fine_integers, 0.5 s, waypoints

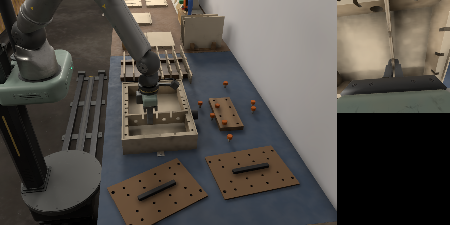R 455 -274 804, 0 0 -100, -2 -100 0, 5. Base. Camera 397 -1096 1458, 12 79 -60, 99 -14 1
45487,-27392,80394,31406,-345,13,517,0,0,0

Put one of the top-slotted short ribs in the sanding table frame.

45470,-27385,79436,31437,-346,-7,2417,8,50,0
